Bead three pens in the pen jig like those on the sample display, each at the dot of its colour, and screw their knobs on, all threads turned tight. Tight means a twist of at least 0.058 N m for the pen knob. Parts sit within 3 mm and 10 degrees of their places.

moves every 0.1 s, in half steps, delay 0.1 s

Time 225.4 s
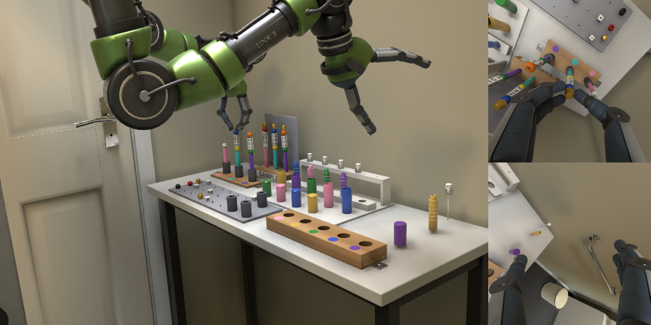C514 R567531483577558526561421495126t500425646i512574647m488574647e460519441 L489563625501600500404501526012t500515645i512486647m488487647e439488570

hold
L493496497
L494496499500494500500
hold
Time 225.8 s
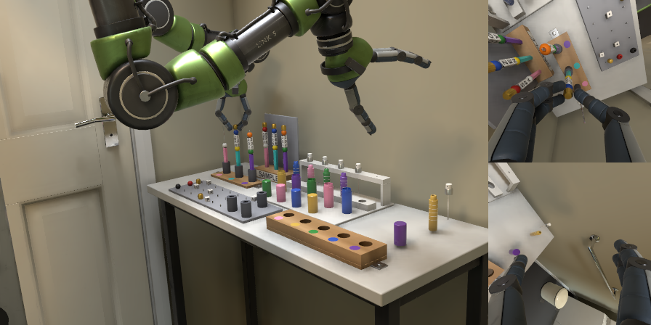C514 R567531483577558526561421495126t500425646i512574647m488574647e460519441 L488563625500600500400500492013t500515646i512486647m488486647e441483573

hold
L499498498
hold
hold
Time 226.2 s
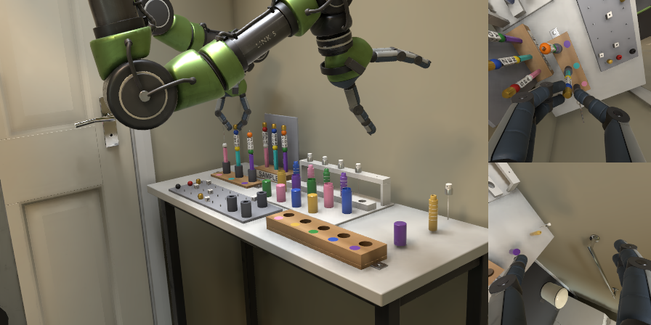C514 R567531483577558526561421495126t500425646i512574647m488574647e460519441 L488563625500600500400500491013t500515646i512486647m488486647e441482574

hold
L498498497500502500500t500495500i500505500m500505500
L497498495500504500500
L499498496500506500500t500495500i500505500m500506500
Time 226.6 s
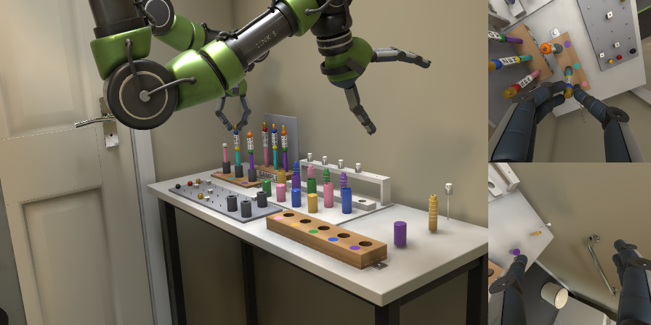C514 R567531483577558526561421495126t500425646i512574647m488574647e460519441 L489563625500600500400500492009t500513646i512487647m488488647e441482574

L498498497500510500500t500499500m500506500
L497496499500532500500i500501500m500506500
L496498501500558500500t500496499i500503499m500502499
L497498502501592497500t500492497i500506498m500502498
